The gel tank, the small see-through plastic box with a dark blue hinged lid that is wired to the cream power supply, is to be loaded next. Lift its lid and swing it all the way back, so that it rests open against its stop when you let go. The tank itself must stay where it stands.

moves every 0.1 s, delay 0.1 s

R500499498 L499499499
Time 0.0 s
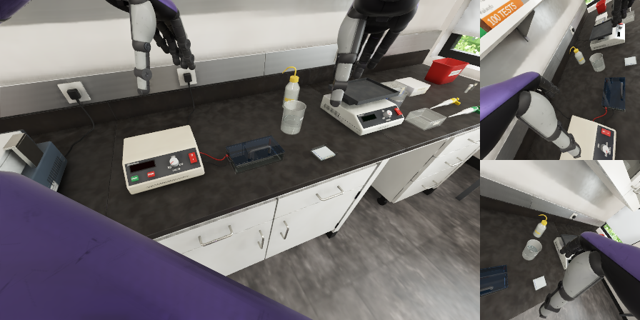C544 R572561390500600500540500591168t526482716i537682718m507683719r478684713l451681680e651507279 L449555395500600500460500408168t526519716i537317718m507317719r478316713l451319680e328538346

L500499499
Ri501500500m501500500r500482502l500496502 L500499498
Ri503500500m502500500r501428488l503461511
Ri504500500m503500500r503398448l510407492
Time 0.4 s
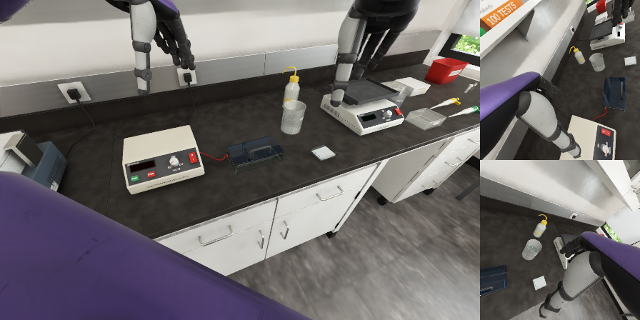C544 R572561389500600500540500591168t526482716i538682718m508683719r478651713l452667686e651507279 L449555395500600500460500408168t526519716i537317718m507317719r478316713l451319680e328538346

Rm503500500r504418408l513397443
R499499499r503466423l508439421
Rr501495462l502486442
Rl500501479
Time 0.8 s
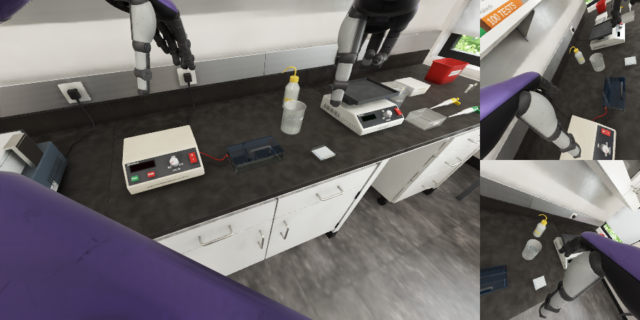C544 R572561389500600500541500591168t526481716i541682718m511683719r482570618l462566613e651507279 L449555395500600500460500408168t526519716i537317718m507317719r478316713l451319680e328538346

Rt500501500i501498501m500499500r501500497l501502491
R495499498501498500500t500509502i500488501m500491500
R487500496501496500500t500514502i500486501m500488500
R479502494502494501500t500513501i500489500m500488500
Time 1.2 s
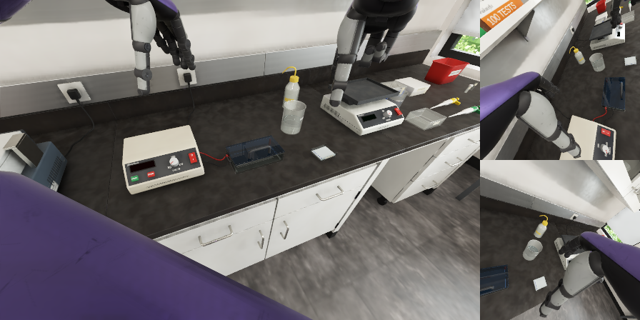C544 R570561389500600500538500593157t526489718i541670720m511675719r483570616l463568605e650507279 L449555395500600500460500408168t526519716i537317718m507317719r478316713l451319680e327538346

R473504493502491501500i500490499m500488500
R471506493502490501500i500489500m500488500
R470508492502490501500i500489500m500488500
R470511492503489502500t500504498i500488500m500488500
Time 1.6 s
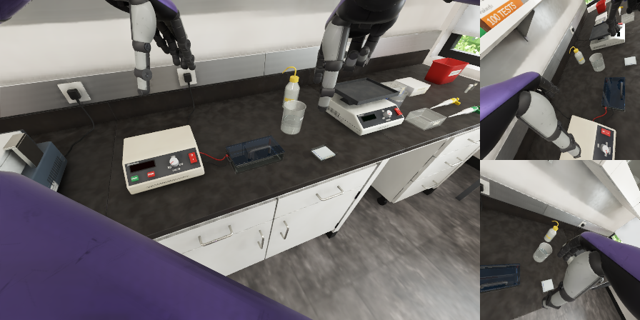C544 R557564387499600504524497597134t526497718i541656720m511659719r483570616l463568604e650509281 L449555395500600500460500408168t526519716i537317718m507317719r478316713l451319680e328538346

R470514492503489502500t500510500i500489500m500488500
R472515492502489502500t500512500i500489500m500488500
R472516493502490503500t500512500i500488500m500488500
R472518493502490503500t500511500i500488500m500488500
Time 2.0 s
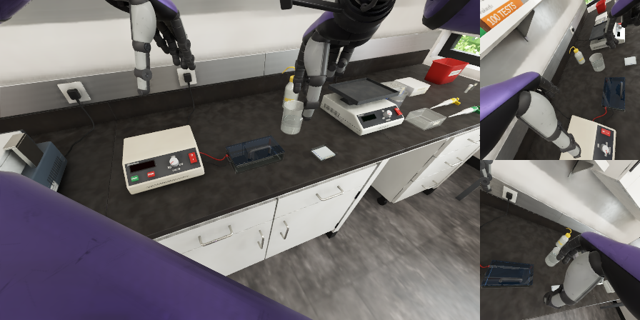C544 R544571384497600507507493599105t526510718i541641720m511643719r483570616l463568604e650515283 L449555395500600500460500408168t526519716i537317718m507317719r478316713l451319680e328538346

R474519493503489502500t500511500i500488500m500488500
R475520493503489502500t500511500i500488500m500488500
R475521494502489503500t500511500i500488500m500488500
R476523494502489503500t500511500i500488500m500488500
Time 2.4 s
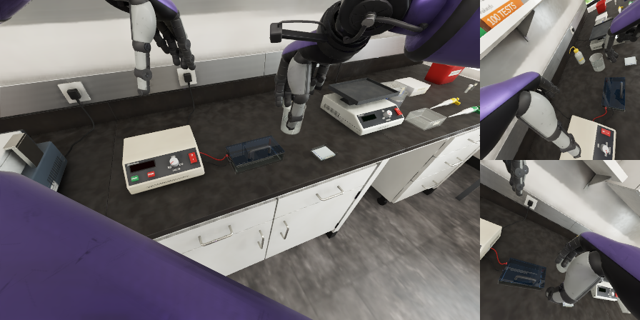C544 R533580382494599510490489599075t526525718i541625720m511627719r483570616l463568604e650522286 L449555395500600500460500408168t526519716i537317718m507317719r478316713l451319680e328538346

R478524495503490503500t500511500i500488500m500488500
R481525495503490503500t500511500i500494500m500495500
R483525496502490502500t500512500i500496500m500495500
R487524497502491502500t500512500m500496500
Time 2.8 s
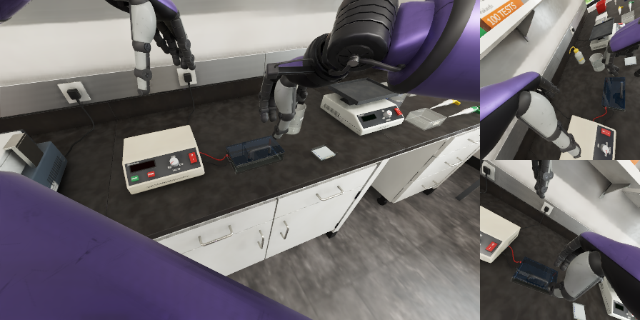C544 R524591381491599512475486596050t526539718i541614720m511616719r483570616l463568604e650531288 L449555395500600500460500408168t526519716i537317718m507317719r478316713l451319680e328538346

R490522498502492503500t500512500
R494518499502494503500t500504499i500497499m500497499r500500499l500500499
R497514500501496502500t501511497i499493498m500494498r499501496l500501496
R498508500501497501500t500503500i500499500m500499500r499500500l501500500
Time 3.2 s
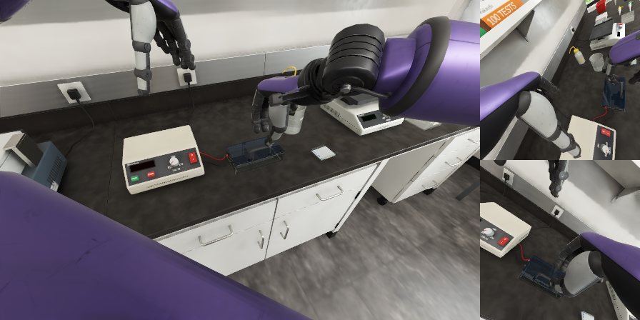C544 R520599381488598513465483592033t527551717i541609719m511610718r483570614l463569603e652538288 L449555395500600500460500408168t526519716i537317718m507317719r478316713l451319680e327538346

R499503499t500509498i500498499m500497499r500501498l501500498
Rt500512497i500496499m500496498r500500495l501501496
R500499498500501501500t499497501i501503501m500503501r500500502l500500502
R500499499r500500504l500500503
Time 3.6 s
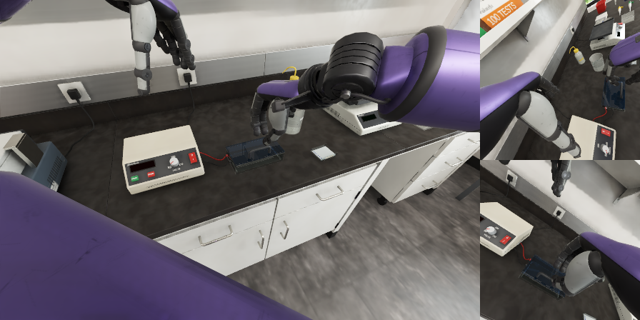C544 R520600381487598514465482592021t527561715i541607718m511608717r483570611l463569600e653540288 L449555395500600500460500408168t526519716i537317718m507317719r478316713l451319680e328538346

Rr500500504
Ri500502500r500500501l501500501
hold
R499498498
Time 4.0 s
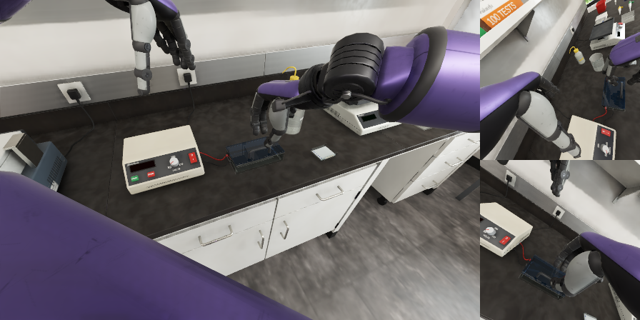C544 R520600381487598514465482592035t526552717i542612719m511612719r483570615l463569604e653540288 L449555395500600500460500408168t526519716i537317718m507317719r478316713l451319680e328538346

R499498498
hold
hold
R498507499t500504500i500496500m500496500
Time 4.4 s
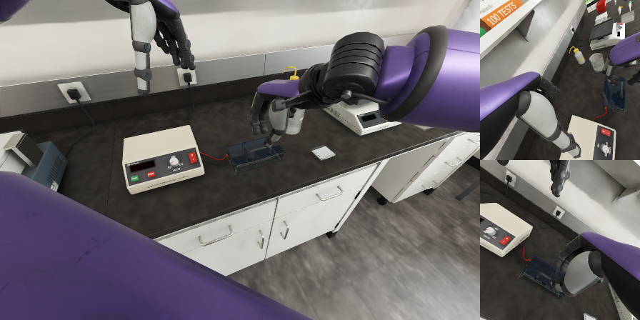C544 R520600381487598514465482592035t526552717i542613719m511612719r483570615l463569604e653540288 L449555395500600500460500408168t526519716i537317718m507317719r478316713l451319680e328538346

R497515500t501503500i500499500m500499500l500500499
R497520501t500503500i500498500m500497500l500499500
R497520501t500502500i500499500
R497520500t500505499i499497499m500497499r500501497l501500497
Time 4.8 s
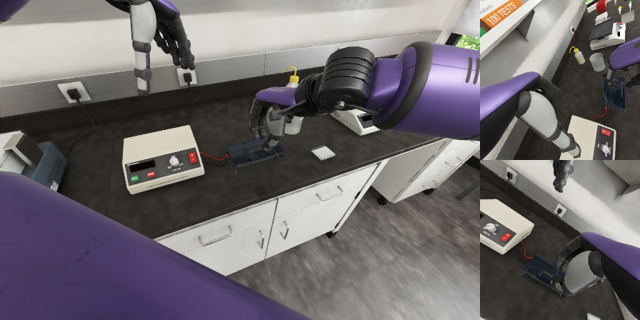C544 R519608382487598513465483592028t526555718i542610719m511609719r483570615l463568604e652544289 L449555395500600500460500408168t526519716i537317718m507317719r478316713l451319680e328538346

R497518500t500501500i500499500m500499500r499500500l501500500
R497514501t500503499i500498500m500498499r500500499l500501499
R497510500t500502501i500497501m500496501r500500502l500500502
R498505499i500496500m500496500
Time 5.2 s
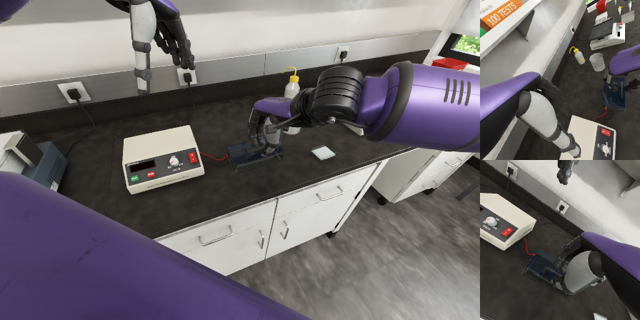C544 R518615383487598513465483592022t526559717i541607719m511606719r483570614l462569603e651549290 L449555395500600500460500408168t526519716i537317718m507317719r478316713l451319680e328538346

Rt500502500i500495500m500496500
Rt500505500i500495500m500495500
Ri500495500
Rt500504500i500495500m500495500
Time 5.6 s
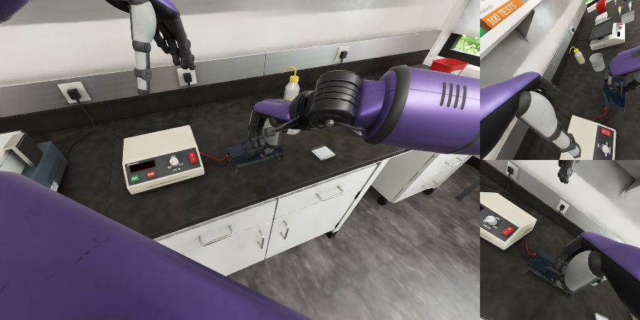C544 R518615383487598514465482592011t527563718i541601720m511600719r483570616l462568604e651549290 L449555395500600500460500408168t526519716i537317718m507317719r478316713l451319680e328538346

Rt500505500i500495500m500495500
Rt499500500i500495500m500495500
Rt500499500i500494500m500499500
Rt500504499i500498499m500498499r500500499l501500499
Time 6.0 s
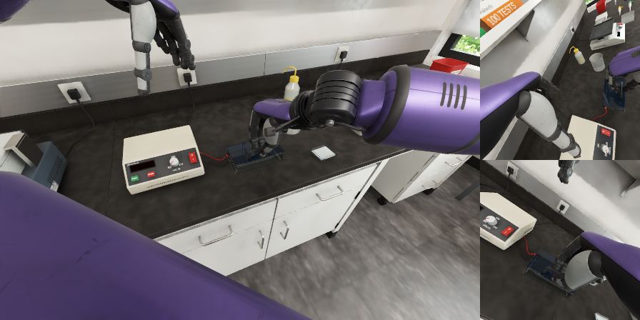C544 R518615383487598514465482592007t526564718i542596720m511596720r483570616l462568604e651549290 L449555395500600500460500408168t526519716i537317718m507317719r478316713l451319680e328538346

Rt501510497i499498498m500497498r500501495l501501496
Rt501513496i499497497m500496497r500500495l501501495
Rt501511497i499495498r500500495l501501496
Rm500495498r500500495l501501496
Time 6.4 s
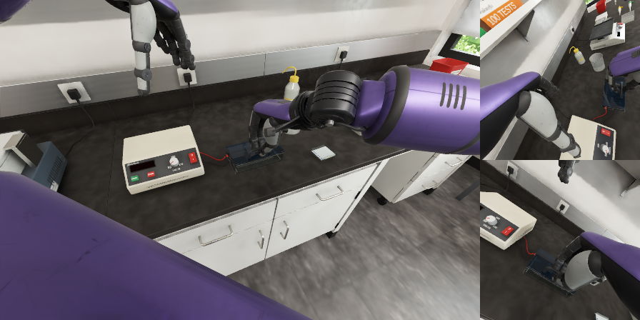C544 R518615383487598514465482592004t527567717i542597719m511596719r483571610l463569599e651549290 L449555395500600500460500408168t526519716i537317718m507317719r478316713l451319680e328538346

R499495502497499499500r500501495l501501496
R498489505494499497500r500501495l501501496
R496483510491500496500r499501495l500501496
R494479513488500495500t500509497m499496498
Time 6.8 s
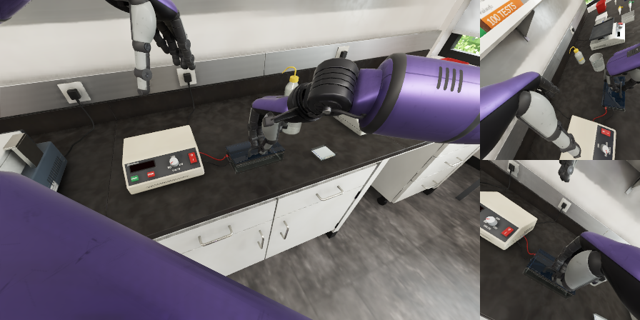C544 R518612384490599505463492593004t527566718i542596719m511596719r483571604l463571594e646543293 L449555395499600500460500408168t526519716i537317718m507317719r478316713l451319680e328538346

R493478517488500495500t500504499i499498499m500498499r500500499l501500500
R492478519490501495500t500499500i500501500m500501500r501500503l501499502
R491480520492501496500t500498500i500502500m500502500
R491482521495501497500t500497500i500503500m500503500r500500502
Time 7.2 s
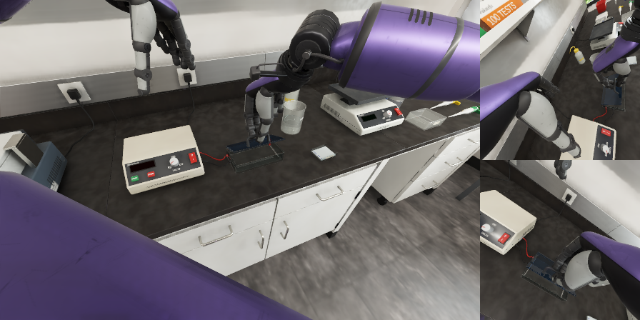C544 R515604391497599485463513592007t527564718i542598719m511597719r484571605l463570595e630534300 L449555395499600500460500408168t526519716i537317718m507317719r478316713l451319680e328538346

R490486522497501497500t500497500i500504500m500504500
R490488523498501498500
R489490524499501499500t501499499
R490492525501501499500
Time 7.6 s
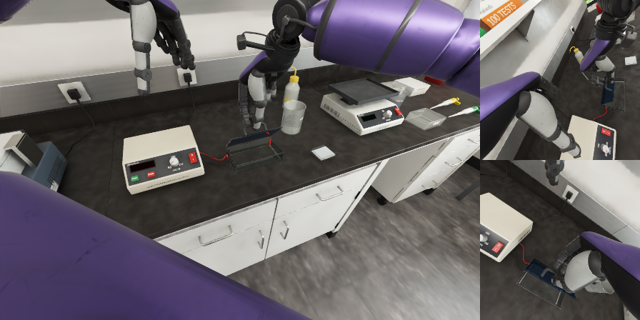C544 R511598402500597476464523590016t526560718i542602719m511601719r484571606l463570595e613531306 L449555395499600500460500408168t526519716i537317718m507317719r478316713l451319680e328538346

R490495524t501501499
R490497523
R491500522t500502500
R492503521t500502500
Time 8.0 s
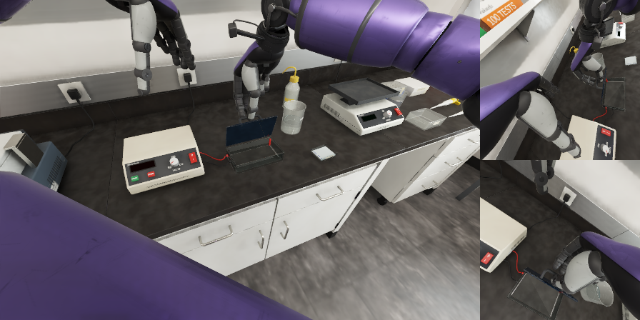C544 R507597413501597475464524590016t527560717i542602719m511601719r484571606l463570595e599531309 L449555395499600500460500408168t526519716i537317718m507317719r478316713l451319680e328538346

R493504518
R494504514t500502500
R496504510
R497504506
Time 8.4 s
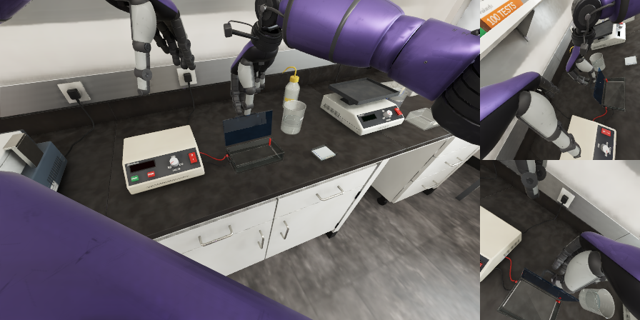C544 R504599420501597476464523590015t527561718i542602719m511601719r484571606l463570595e591533311 L449555395499600500460500408168t526519716i537317718m507317719r478316713l451319680e328538346

R498502503
R499501500
Rt499502499
hold
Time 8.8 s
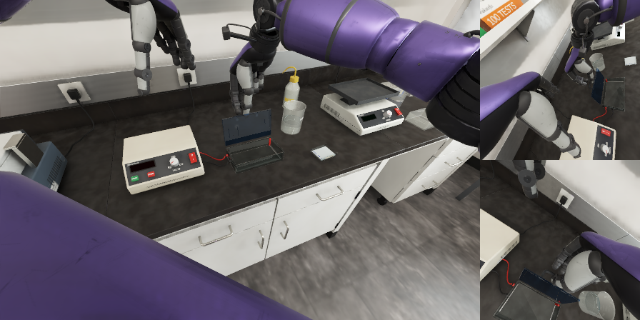C544 R503599421501597477464521591015t527560718i542602719m511601719r484571606l463570595e590533311 L449555395500600500460500408168t526519716i537317718m507317719r478316713l451319680e328538346

hold
R500498499
R500495500
R500489502
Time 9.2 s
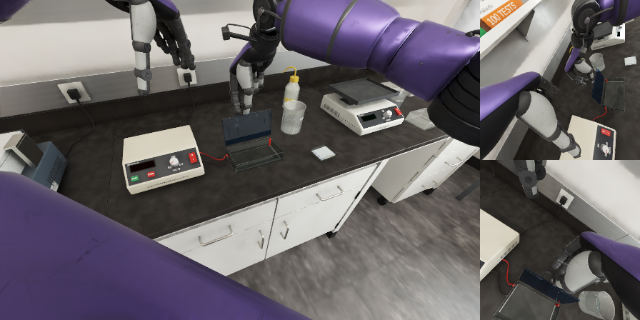C544 R503599421501598478464521591015t527560718i542602719m511601719r484571606l463570595e590533311 L449555395500600500460500408168t526519716i537317718m507317719r478316713l451319680e328538346

R500483502t500501500i500502500m500503500r500500501l500500501
R501473498503500501500t500490500i500511500m500512500r499499504l501498504
R502463491506500502500t500481500i500519500m500519500r499498505l501497505e514481495
R506462481508500502500t500479500i500520500m500520500r499500504l501498505e532475490
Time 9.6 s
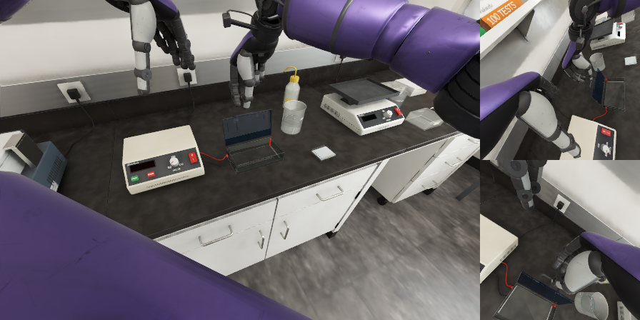C544 R504588421500598482464517592035t527552717i542613719m511613719r483570610l463568599e594526308 L449555395500600500460500408168t526519716i537317718m507317719r478316713l451319680e328538346

R509468472508500503500r500500504e543483489
R510476465507500504500r500500503l500500503
R513481461506500504500r500500503
R514484457504499504500r500501502l500501502
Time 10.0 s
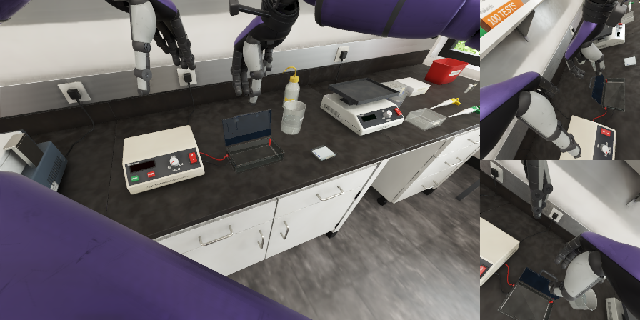C544 R508577408495600498465500594061t526538717i542626719m511626719r483570614l463567603e618515300 L449555395500600500460500409168t526519716i537317718m507317719r478316713l451319680e327539346

R514487455503499503500
R512490459503499502500
R509494469501499501500
R506498480498499501500
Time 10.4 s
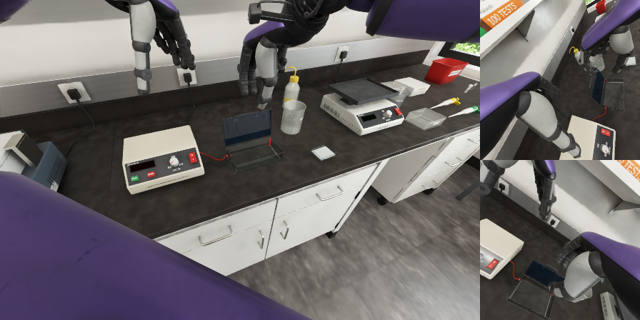C543 R513572392490599510465487593062t526538717i542626719m511626719r483570615l462568604e637512290 L449555395500600500460500409168t526519716i537317718m507317719r478316713l451319680e327539346

R503501491
hold
hold
hold
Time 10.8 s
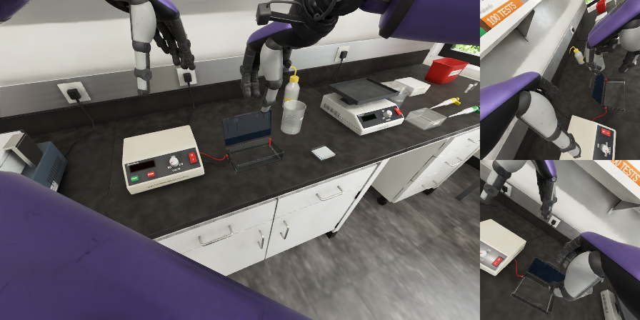C544 R514572390490599507464490593062t526538717i542626719m511626719r483570615l462568604e638513290 L449555395500600500460500408168t526519716i537317718m507317719r478316713l451319680e328538346

hold
hold
hold
hold
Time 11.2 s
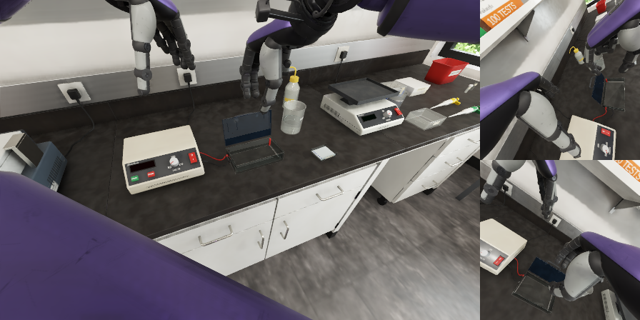C544 R514572390490599506464491593062t526538717i542626719m511626719r483570615l462568604e638513290 L449555395500600500460500408168t526519716i537317718m507317719r478316713l451319680e328538346

hold
hold
hold
hold
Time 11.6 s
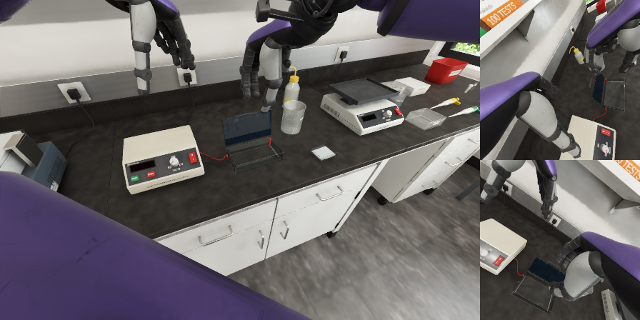C544 R514572390490599506464491593062t526538717i542626719m511626719r483570615l462568604e638513290 L449555395500600500460500408168t526519716i537317718m507317719r478316713l451319680e328538346

hold
hold
hold
hold
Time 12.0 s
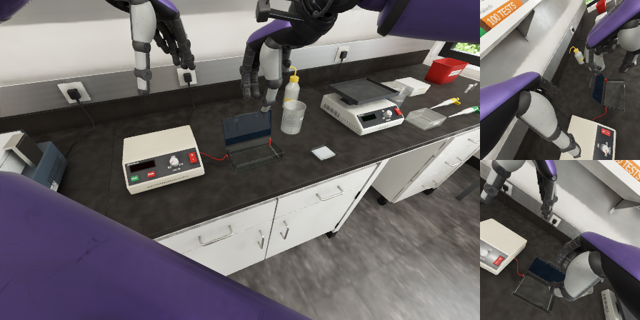C544 R514572390490599506464491593062t526538717i542626719m511626719r483570615l462568604e638513290 L449555395500600500460500408168t526519716i537317718m507317719r478316713l451319680e328538346

hold
hold
hold
hold
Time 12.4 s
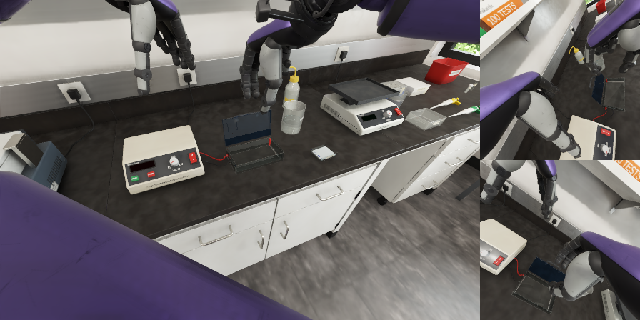C544 R514572390490599506464491593062t526538717i542626719m511626719r483570615l462568604e638513290 L449555395500600500460500408168t526519716i537317718m507317719r478316713l451319680e328538346

done
